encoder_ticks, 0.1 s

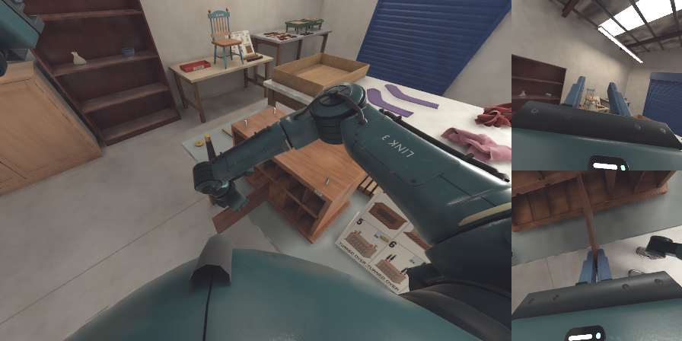R joints 90 0 -119 89 78 -83 154, 428 -30 154, 21 -37 -90, -87 -49 0, 5. L joints 71 68 -53 129 -12 -50 86, 521 260 667, 89 -9 45, -10 -100 0, 42. Torso joints 383. Base. Head -11 47. Camera 108 -15 650, 67 -13 -73, -18 -98 0
3075,2052,691,3065,2937,1103,3797,5,2860,2823,1450,3512,1915,1482,3024,42,383,0,0,2048,1927,2585

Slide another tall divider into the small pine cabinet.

3073,2045,675,3059,2939,1119,3800,0,2860,2823,1451,3513,1915,1483,3025,42,383,0,0,2048,1927,2585
